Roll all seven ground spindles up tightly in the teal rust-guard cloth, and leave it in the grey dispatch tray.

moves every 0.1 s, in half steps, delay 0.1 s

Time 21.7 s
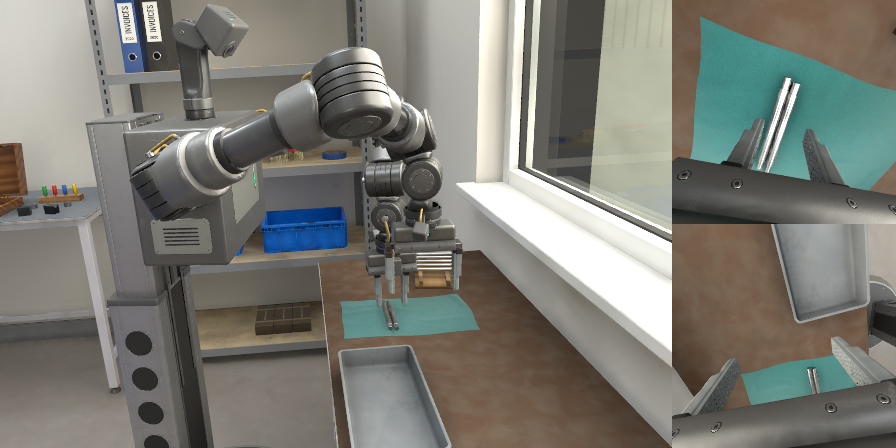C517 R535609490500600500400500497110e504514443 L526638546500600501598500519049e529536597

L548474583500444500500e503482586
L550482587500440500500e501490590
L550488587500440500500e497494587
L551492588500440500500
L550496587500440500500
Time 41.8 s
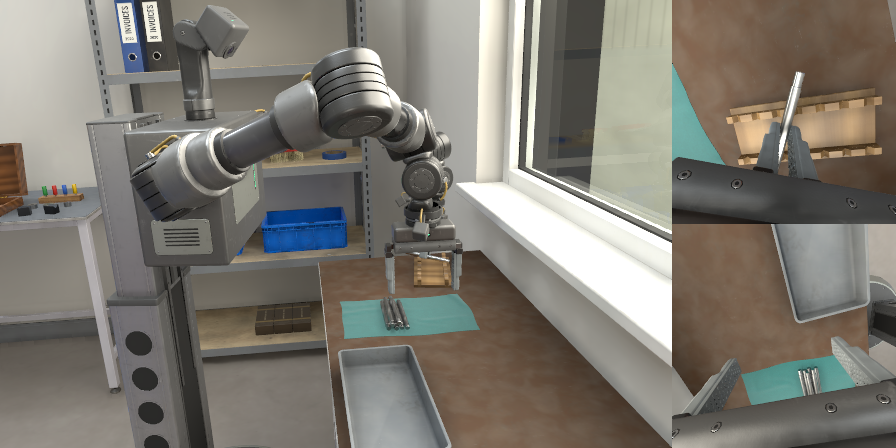C517 R535609490500600500400500497110e504514443 L551634595483598492557517580011e525537642

L460500387486550515500e526498409
L463500388486550515500
L464500389486550515500
L464502389486550515500
L463506397486548515500
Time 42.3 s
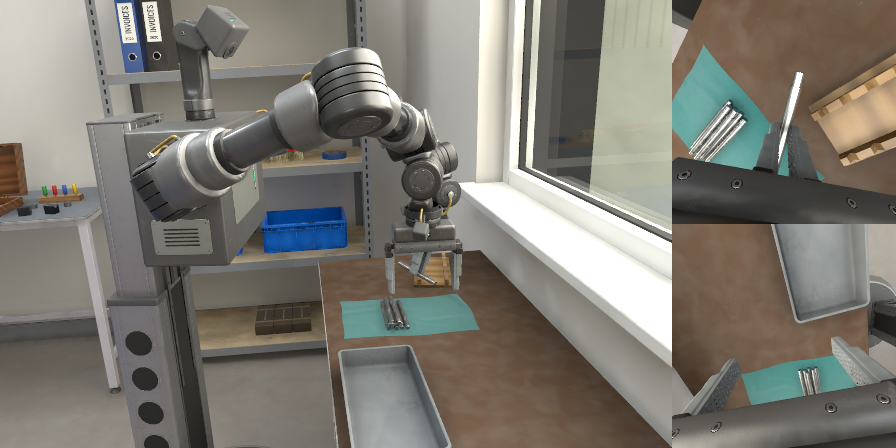C517 R535609490500600500400500497110e504514443 L541634567466594492582534545011e530539617

L465512400486544512500
L468514405488542511500
L470512413488540511500
L475510429492532509500
L481508447492524507500
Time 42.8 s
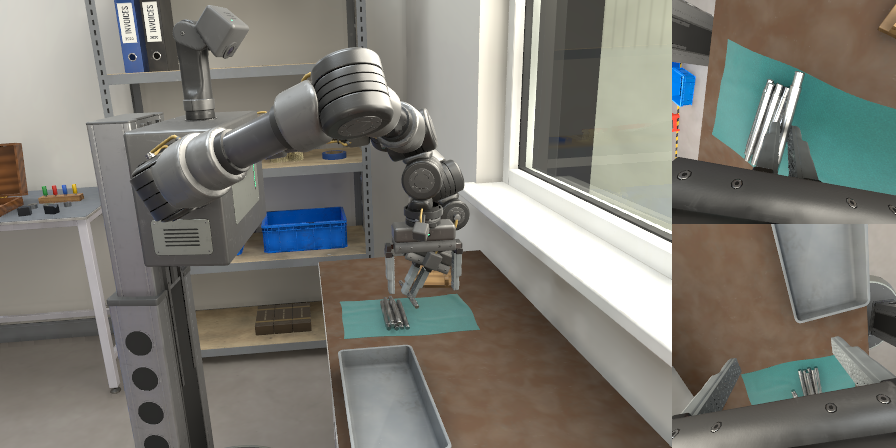C517 R535609490500600500400500497110e504514443 L533637544453588497588547510011e528544589

L491504473
L498502492498504501500
hold
hold
hold
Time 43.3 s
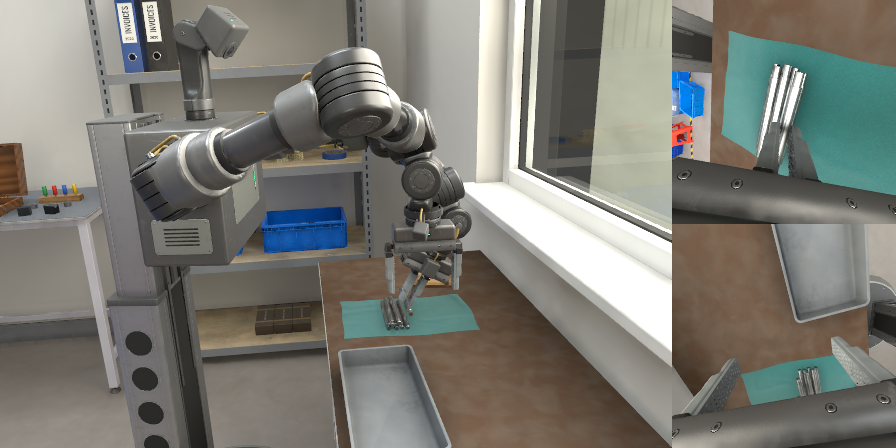C517 R535609490500600500400500497110e504514443 L532638541452588498588548504011e527545585

L493504500e499496503
L488510500
L484516500
L486518499
L488516500
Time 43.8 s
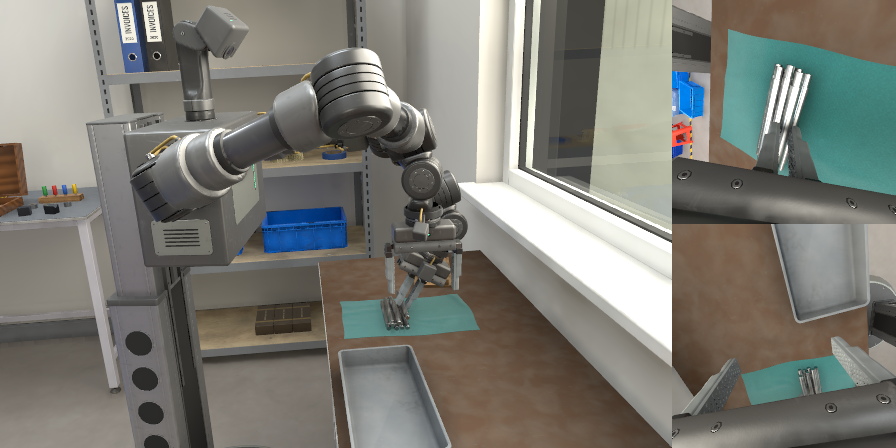C517 R535609490500600500400500497110e504514443 L529641540452588498588548504011e527546586

L491512501500502500510
L494506501500502500506
L496500500500500500500
L496500500
hold
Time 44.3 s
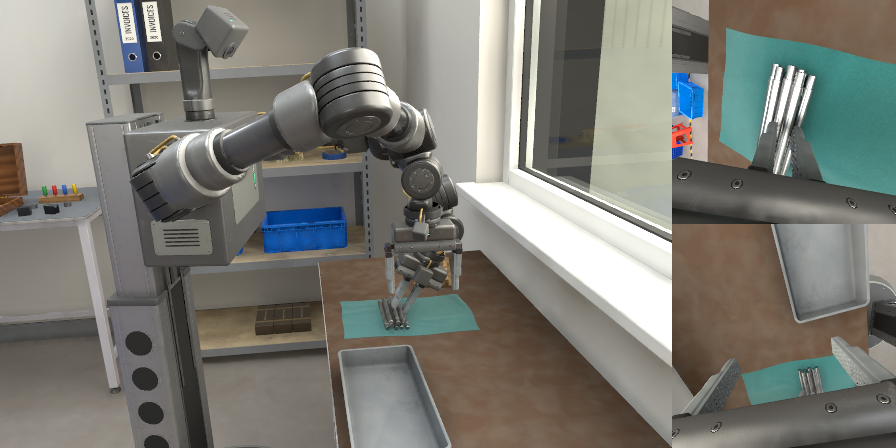C517 R535609490500600500400500497110e504514443 L528642540452588498588548504017e528547586

hold
hold
R492504507500500500467 L503492501
R485512513500500500460 L505484501
R473524525500500500460 L503474505500500496500
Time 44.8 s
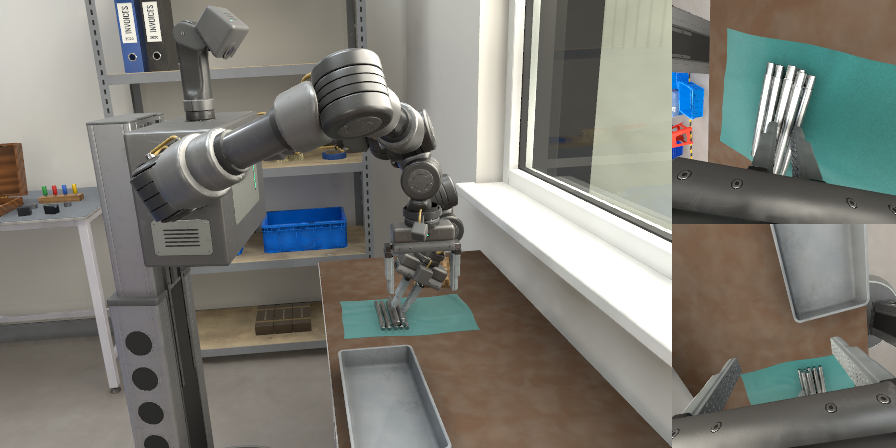C517 R533610491500600500400500497094e504514443 L528641540452588498588548504017e528546586

R463532533500500500460 L494472510499500491507
R450540545500500500460 L474478519501500486500
R441548553500500500460 L456486528501500478500
R433554560500498500473 L440496532502500471500
R432556562e531534558 L434500534501500469500e504476551
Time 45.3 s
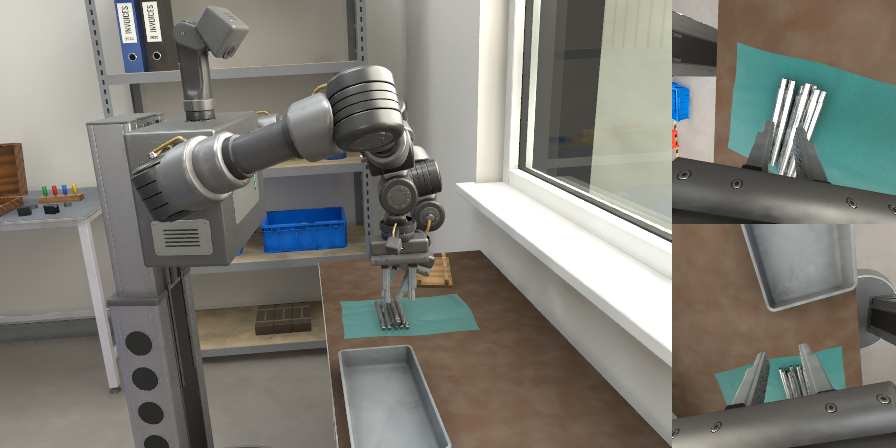C517 R521621503500600500400500497024e510521450 L521637545466594499594534504024e529540599

R432556562 L429504534501500469500
R433558560 L428508535501500469500
R437560555 L431514533502500471500
R442560552 L437518532503500473500
R452554541 L448518526501502478500
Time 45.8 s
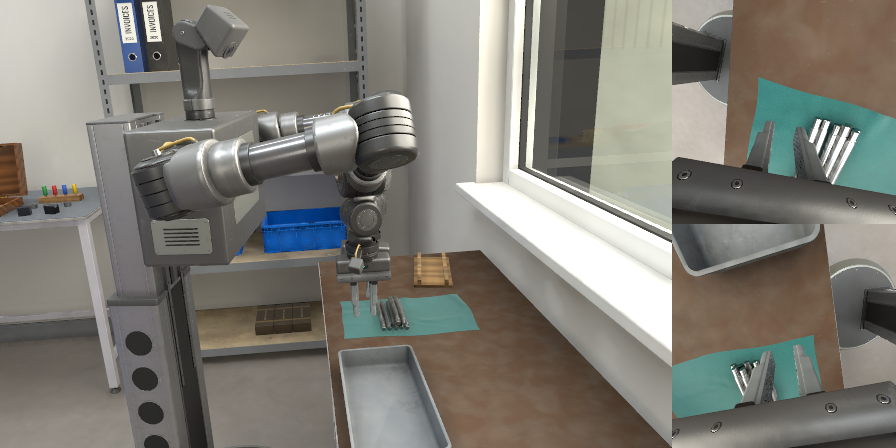C517 R504636518500600500400500496024e517533468 L504639554492600500600508505024e529537601

R466540529 L463514519500502484500
R480524516 L478508510501500490500
hold
hold
L500500500
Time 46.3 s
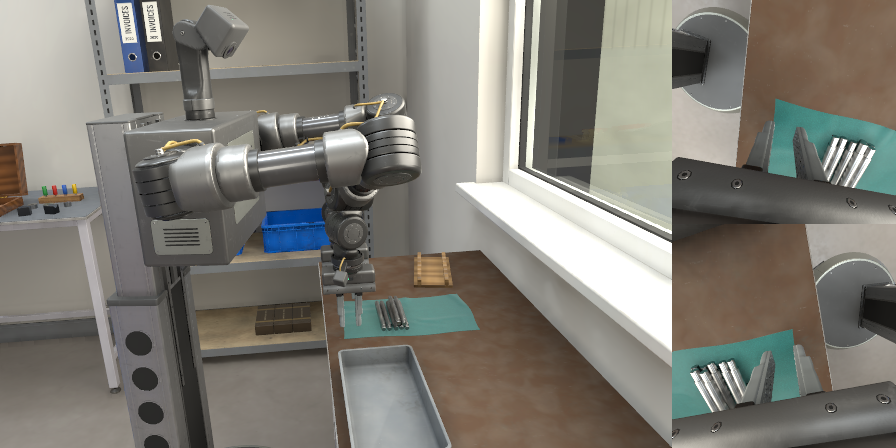C517 R500641522500600500400500496024e519539474 L498641557501600500600499505024e529539597

hold
R501502502 L500504500
R500510500 L500512500
R500518500 L500520500
R500522500 L500522500
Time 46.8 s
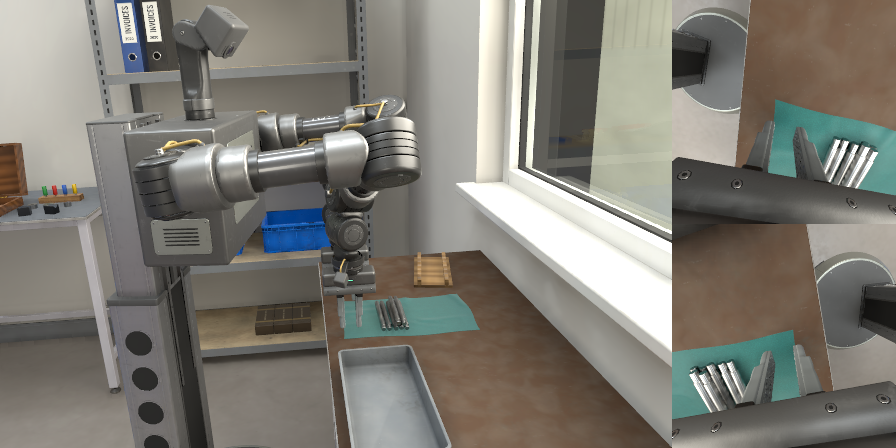C517 R500643522500600500400500496024e519541474 L498643557500600501600500504024e529541597

R500520500 L500520500e500512493
R500516500 L500516500
R500508500
L500504500
R500500500
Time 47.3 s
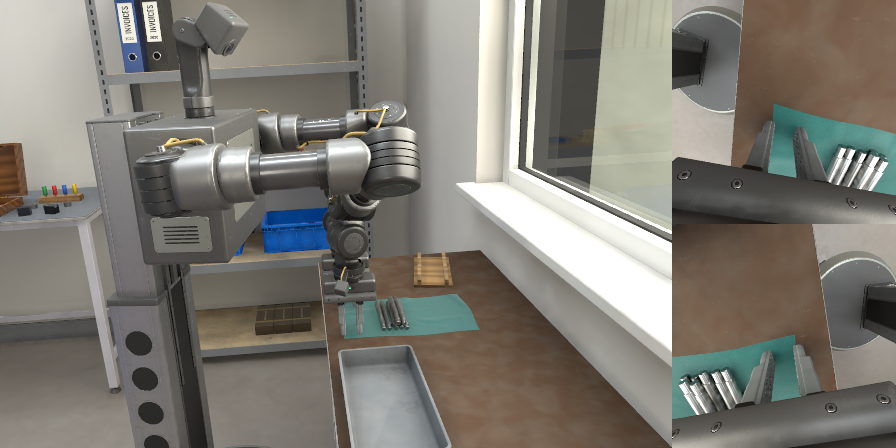C517 R500646522500600500400500496024e519544474 L499647557500600501600500504024e529543596

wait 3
R500502500 L500502500
R500504500 L500504500
R500506500
R500506500500498500490 L500504500500500500490
R503506501500498500490 L503506501500500500490
